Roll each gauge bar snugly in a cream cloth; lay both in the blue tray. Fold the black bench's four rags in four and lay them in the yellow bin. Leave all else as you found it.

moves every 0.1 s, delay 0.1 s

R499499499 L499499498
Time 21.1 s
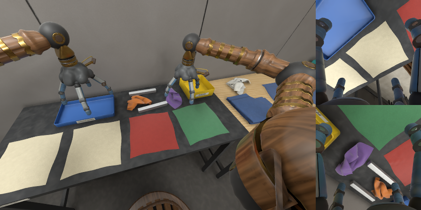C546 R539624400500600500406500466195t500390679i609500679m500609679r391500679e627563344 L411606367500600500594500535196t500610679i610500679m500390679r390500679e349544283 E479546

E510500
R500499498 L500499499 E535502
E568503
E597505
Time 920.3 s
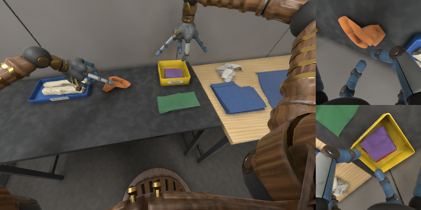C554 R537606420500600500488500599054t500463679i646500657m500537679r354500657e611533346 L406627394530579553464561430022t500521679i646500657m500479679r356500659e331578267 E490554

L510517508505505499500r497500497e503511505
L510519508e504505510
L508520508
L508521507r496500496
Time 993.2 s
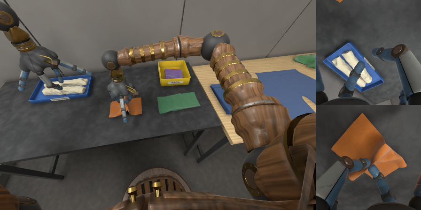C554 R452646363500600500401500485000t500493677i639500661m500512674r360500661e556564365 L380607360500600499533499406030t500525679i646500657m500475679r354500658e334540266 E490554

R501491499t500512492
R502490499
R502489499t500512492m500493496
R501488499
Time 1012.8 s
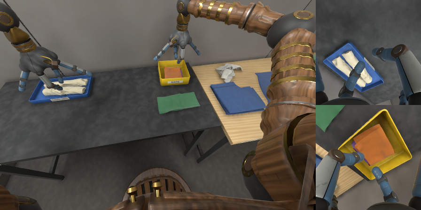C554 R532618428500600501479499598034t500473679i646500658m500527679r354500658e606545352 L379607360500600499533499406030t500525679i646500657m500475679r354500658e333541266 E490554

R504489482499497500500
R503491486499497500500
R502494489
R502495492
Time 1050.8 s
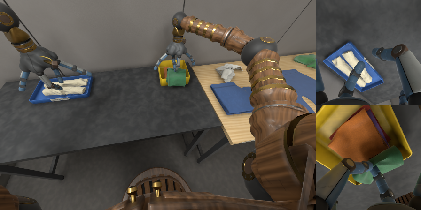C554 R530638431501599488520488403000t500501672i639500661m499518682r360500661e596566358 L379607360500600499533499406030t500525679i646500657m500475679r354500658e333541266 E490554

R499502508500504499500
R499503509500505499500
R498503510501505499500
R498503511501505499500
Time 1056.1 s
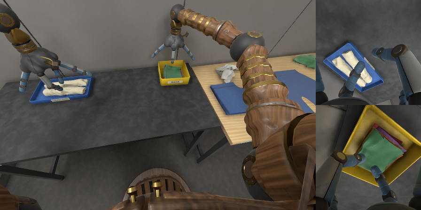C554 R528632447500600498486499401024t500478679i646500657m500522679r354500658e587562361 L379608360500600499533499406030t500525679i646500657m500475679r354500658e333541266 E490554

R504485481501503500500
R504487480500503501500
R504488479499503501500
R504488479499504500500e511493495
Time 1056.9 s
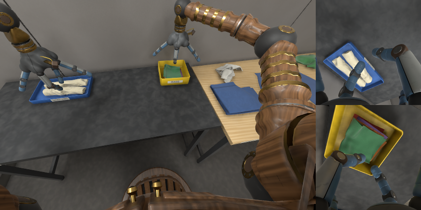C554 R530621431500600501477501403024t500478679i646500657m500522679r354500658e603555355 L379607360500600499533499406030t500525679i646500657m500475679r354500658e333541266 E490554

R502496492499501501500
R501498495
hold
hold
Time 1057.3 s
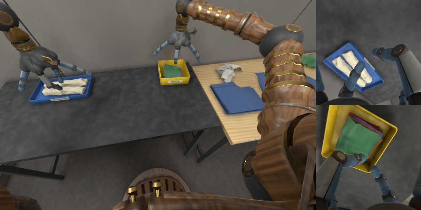C554 R531619427500600500475500403024t500478679i646500657m500522679r354500658e605554353 L379607360500600499533499406030t500525679i646500657m500475679r354500658e333541266 E490554

hold
hold
R495500500500499499500t500495500m500506500
R489501500500497498500t500490500m500511500
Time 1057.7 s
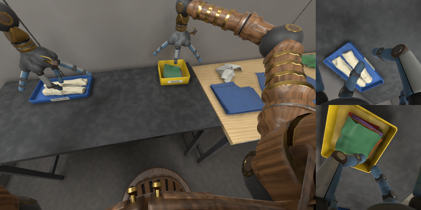C554 R531619427500600500475500403024t500478679i646500657m500522679r354500658e605554353 L379607360500600499533499406030t500525679i646500657m500475679r354500658e333541266 E490554

R482502501500494498500t500485500m500516500
R477502502501493498500t500483500m500518500
R474503502501493497500t500483500m500519500
R473503502500492496500t500483500m500519500e467499511
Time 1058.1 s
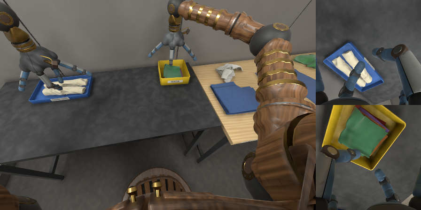C554 R522620429503600500484500401060t500459679i646500657m500539679r354500658e598555357 L379607360500600499533499406030t500525679i646500657m500475679r354500658e333541266 E490554

R472504502500491496500t500484500m500518500e466498510
R472504502501491497500t500489500e466501510
R472504502501491497500m500506500e465502509
R473505502501491497500e465502508
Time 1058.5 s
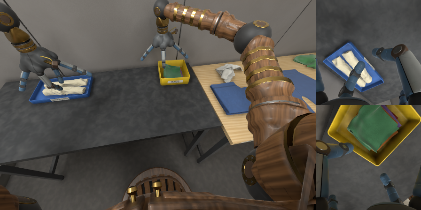C554 R509622430509600500497501400098t500441679i646500657m500559679r354500658e585554361 L379608360500600499533499406030t500525679i646500657m500475679r354500658e334541266 E490554

R474508502501491497500e467503506
R477513502500492497500
R483520502500494497500
R489525502501496498500
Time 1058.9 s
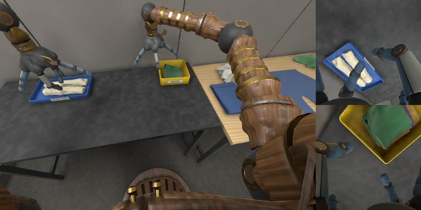C554 R498627432514599501510500401099t500440679i646500657m500559679r354500658e571555364 L379607360500600499533499406030t500525679i646500657m500475679r354500658e334541266 E490554

R493526502501497499500
R496526502501497499500
R498524501
R499519500500499500500e489508501
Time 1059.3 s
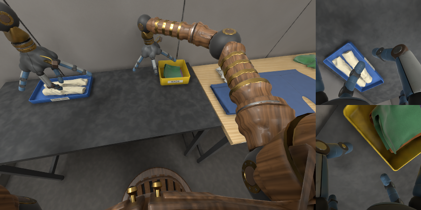C554 R495639433517599502515500401099t500440679i646500657m500559679r354500658e565562365 L380607360500600499533499406030t500525679i646500657m500475679r354500658e334540266 E490554

R499513500500499500500e491506501
R499508500501499500500
hold
R501500499
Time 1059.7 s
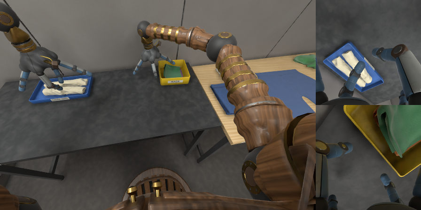C554 R494645433517599503516500401099t500440679i646500657m500559679r354500658e563565365 L380607360500600499533499406030t500525679i646500657m500475679r354500658e334541266 E490554

hold
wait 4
R502499499
R503500499
R504501499
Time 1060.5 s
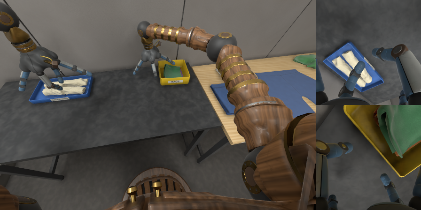C554 R494645434517599503516500401099t500440679i646500657m500559679r354500658e563565365 L380607360500600499533499406030t500525679i646500657m500475679r354500658e334541266 E490554

R504503499
R505503500
R505503500
R505503500
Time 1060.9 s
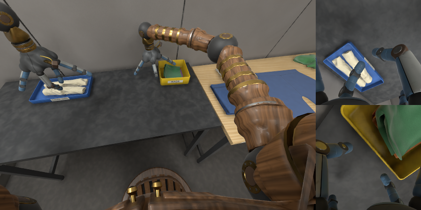C554 R496647434517599503516500401099t500440679i646500657m500559679r354500658e564566365 L380607360500600499533499406030t500525679i646500657m500475679r354500658e334541266 E490554

R505503499
R506502500
R507501500
R507500500
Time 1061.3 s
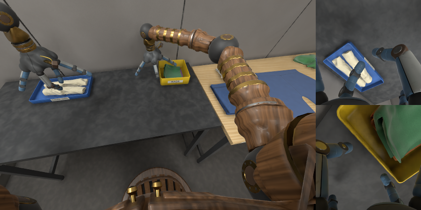C554 R498648434517599503516500401099t500440679i646500657m500559679r354500658e566567365 L380607360500600499533499406030t500525679i646500657m500475679r354500658e334541266 E490554

R506500500
R506500501
R506499501
R507499500
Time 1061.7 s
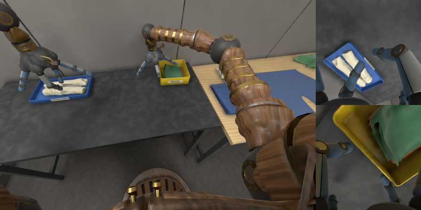C554 R500649435517599503516500401100t500440679i646500657m499560679r354500658e567567364 L379607360500600499533499406030t500525679i646500657m500475679r354500658e334541266 E490554

R507499500
R507499500
R507499500m501500500
R507499500
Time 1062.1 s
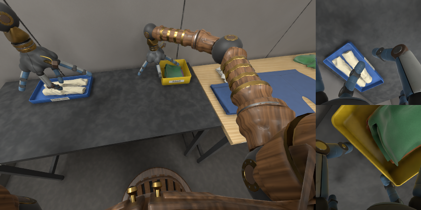C554 R503649435517599503516500401100t500440679i646500657m499560679r354500658e569567364 L380607360500600499533499406030t500525679i646500657m500475679r354500658e334541266 E490554

R506499501
R506499501
R507499500e499499500
R507499500500499500500m502500500e499497500
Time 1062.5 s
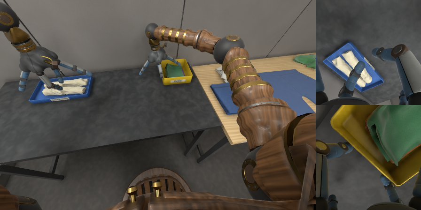C554 R505649436517599503516500401100t500440679i646500657m499560679r354500658e571568364 L379607360500600499533499406030t500525679i646500657m500475679r354500658e334541266 E490554

R506499500e499501500
R506500500e499504500
R507499500e498503501
R507498501e499501500
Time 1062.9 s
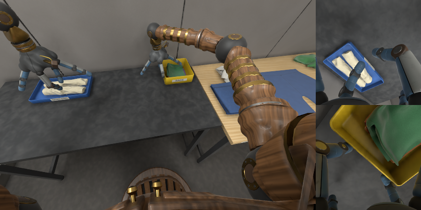C554 R507648436517599503517500401100t500440679i646500657m501560679r354500658e573566364 L379607360500600499533499406030t500525679i646500657m500475679r354500658e334541266 E490554

R507500500e499501500
R507500500m500500499
R507500500
R506500500
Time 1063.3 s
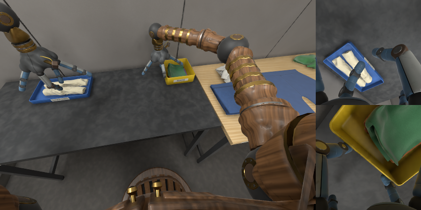C554 R510649437517599503517500401100t500440679i646500657m501560679r354500658e574566364 L379608360500600499533499406030t500525679i646500657m500475679r354500658e334541266 E490554

R505499500
R504499500
R503499500m500501501
hold
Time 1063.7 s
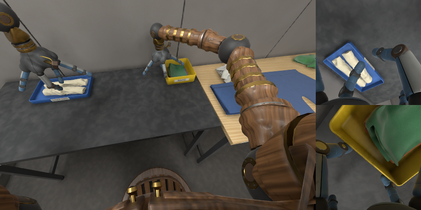C554 R511649437517599503517500401100t500440679i646500657m500560678r354500658e575567363 L379608360500600499533499406030t500525679i646500657m500475679r354500658e334541266 E490554

Rm500500501
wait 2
R498497498t500496500m500504500 L500499497t500504500m500495500
R494494497t500489500m500511500 L499498496t500510500m500490500
R489490495500501500500t500485500m500515500 L498497494t500515500m500485500
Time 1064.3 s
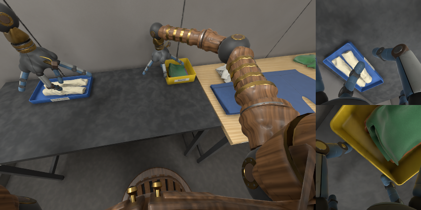C554 R510648437517599503517500401104t500438679i646500657m500562679r354500658e575566363 L379608359500600499533499406035t500527679i646500657m500473678r354500658e333541266 E490554

R488486494t500484500m500517500 L497497493t500517500m500483500
R491482492500501501500t500484500m500517500 L495498492t500517500m500482500
R496479491500502502500t500483500m500517500 L495498492t500517500m500481500
R499478490500502502500t500483500m500517500 L495497492t500517500m500481500
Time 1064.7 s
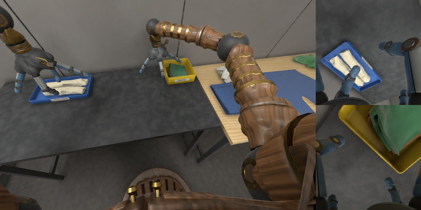C554 R506642434516599503515500401146t500417679i646500657m500583680r354500658e573564364 L377607357500600500533499406076t500549679i646500657m500453678r354500658e333541263 E490554

R499478489500502502500t500483500m500518499e502489500 L495497493t500517500m500481500
R499479489500502502500t500483499m500518499e503487499 L494497493t500517500m500482500
R499478490499502502500t500490500m500513499 L494498492t500517500m500482500
R498478490499502502500t500494500 L495498492t500517500m500482500
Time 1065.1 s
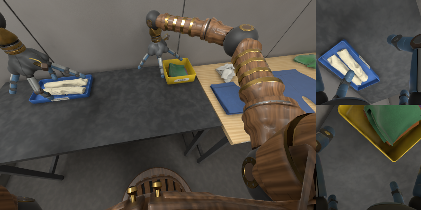C554 R505632430513599503512501401192t500394679i646500657m500606679r354500658e577558363 L374606354500600500533500406121t500571679i646500657m500430679r354500658e332540259 E490554

R499479489500502502500t500497500m500502500 L495497493t500517500m500482500
R501482485500502502500 L494497492t500519500m500482500
R502484482499503502500 L494498492t500517500m500482500
R503487480499504502500 L495498493t500517500m500482500
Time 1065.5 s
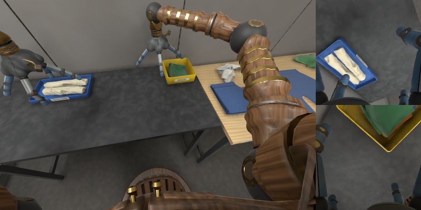C554 R504623425511599502509502400195t500390679i646500657m500610679r354500658e581554362 L371605351500600500533499406167t500594679i646500657m500408679r354500658e331540255 E490554

R505491478499504502500e512496497 L494498493t500510501m500486500
R505492478499504502500 L494498492t500506501
R505491478499504502500 L495498492t500505499m500497500
R505492477499504502500 L495498493t500503499
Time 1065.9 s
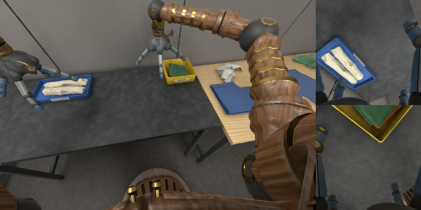C554 R505619416508600502502501400195t500390679i646500657m500610679r354500658e588552360 L368605348500600500533499406196t500608680i646500657m500391679r354500658e330540251 E490554

R505492477499504501500 L494498493t500501499
R505492477499504501500e510495496 L494498492
R505491478500504502500 L494498492
R505491478499504502500 L494498492
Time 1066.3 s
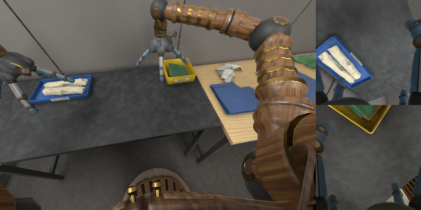C554 R507615404505600501495502400195t500390679i646500657m500610679r354500658e597550357 L364604345500600500533499406196t500610679i646500657m500390679r354500658e329541246 E490554

R505492478499504502500 L495498493
R505492478499504502500 L495498493
R505492477499504501500e511497495 L494498493
R505492477499504501500e510495495 L494498492
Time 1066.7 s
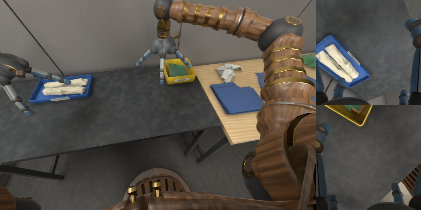C554 R508612395503600501489501401195t500390679i646500657m500610679r354500658e603549354 L361604342500600500533499406196t500610679i646500657m500390679r354500658e329541243 E490554

R505492478499504502500e509495495 L494498492
R504492481499504502500e508499496 L495498493
R503494485499503501500e504500498 L497498495
R503496489499502501500 L498499496
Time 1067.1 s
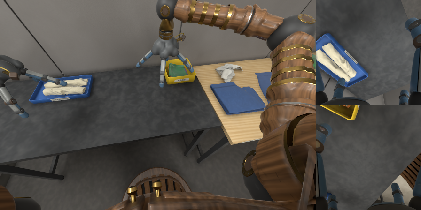C554 R509609387501600500483500402195t500390679i646500657m500610679r354500658e607547352 L358604340500600500533500406196t500610679i646500657m500390679r354500658e328541240 E490554

R502497492 L499499497
R502498495
R502499498500500500500
L501499499
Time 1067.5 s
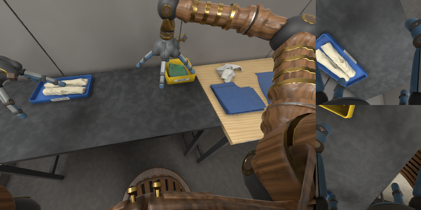C554 R510608385500600500482500402195t500390679i646500657m500610679r354500658e608547351 L358604339500600500533499406196t500610679i646500657m500390679r354500658e328541239 E490554

hold
hold
hold
hold
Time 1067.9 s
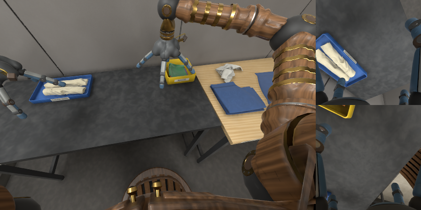C554 R510608385500600500482500402195t500390679i646500657m500610679r354500658e608547351 L358604339500600499533499406196t500610679i646500657m500390679r354500658e328541239 E490554

hold
hold
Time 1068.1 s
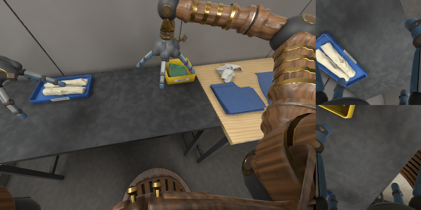C554 R510608385500600500482500402195t500390679i646500657m500610679r354500658e608547351 L358604339500600499533499406196t500610679i646500657m500390679r354500658e328541239 E490554

hold
hold
hold
hold
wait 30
done
